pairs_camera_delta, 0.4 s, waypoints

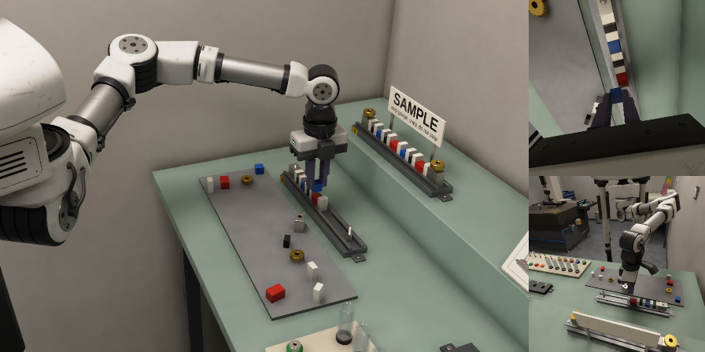R 112 12 1257, 0 85 53, 93 -19 31, 19. Base. Camera 751, 1 -85 -52

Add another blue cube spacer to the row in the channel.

position x=+23 y=+19 z=-11 rotation rx=+0.0 ry=-0.7 rz=-0.2 grip=-8 | base forward=+0 left=+0 turn_left=+0.0
